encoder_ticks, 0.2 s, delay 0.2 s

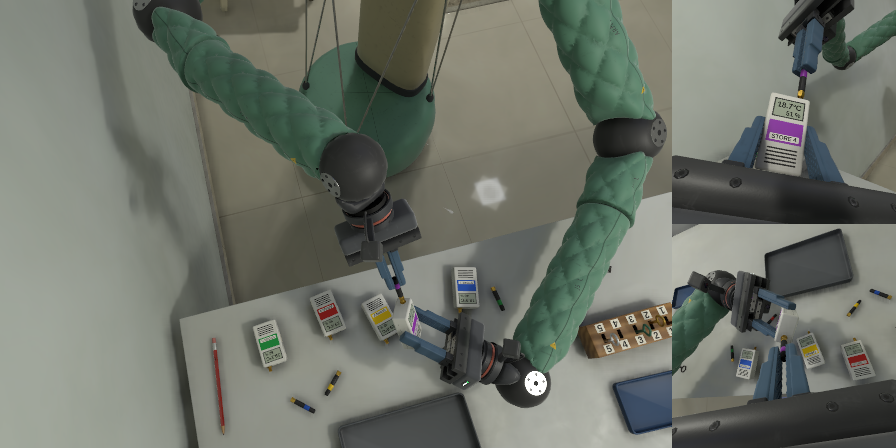R joints 68 -14 -73 79 54 -68 -151, 670 532 216, 20 60 -78, 86 -48 -16, 7. L joints 7 57 -3 79 -23 82 -121, 696 599 147, 27 -95 19, -83 -32 -46, 44. Torso joints 648. Camera 845 560 923, -25 -21 -95, -65 76 0
2819,1893,1217,2952,2659,1273,328,7,2128,2691,2014,2945,1789,2986,667,44,648

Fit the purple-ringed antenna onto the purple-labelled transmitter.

2817,1891,1215,2947,2658,1277,326,0,2128,2691,2014,2945,1790,2986,667,34,648
